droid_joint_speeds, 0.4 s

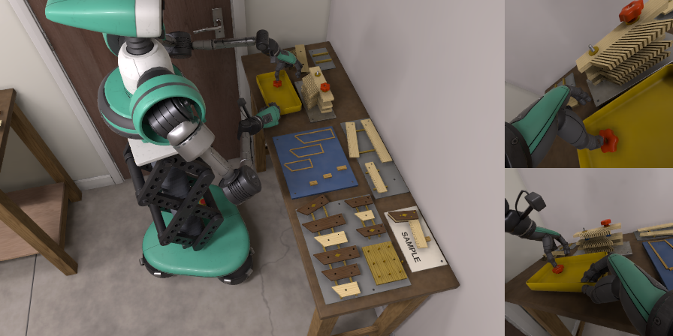R joints 30 33 -80 100 135 39 -29, 432 61 881, 32 78 -54, 95 -26 20, 0, tips 15 40 124, 24 53 125, 6 51 125, -10 43 56, -22 42 51. L joints 33 30 -36 84 29 -61 20, 578 188 891, -1 -1 -100, -99 16 0, 75, tips 15 -3 124, 23 -92 126, 7 -92 125, -10 -40 66, -22 -39 60. Torso joints 363. Base. Camera -41 -978 2033, 20 55 -81, 92 -40 -4

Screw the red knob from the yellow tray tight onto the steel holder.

[0.00, 0.00, 0.00, 0.01, 0.00, 0.00, 0.00, 1.00, 0.000, 0.000, 0.000, 0.000, 0.000, 0.000, 0.000, 0.000, 0.000, 0.000, 0.000, 0.000, 0.000, 0.000, 0.000, 0.03, 0.07, -0.01, 0.12, 0.08, -0.09, -0.01, 0.21, 0.001, 0.002, 0.002, 0.000, 0.000, 0.000, 0.000, 0.000, 0.000, 0.000, 0.000, 0.000, 0.000, 0.000, 0.000, -0.001, 0.000, 0.000, 0.000]
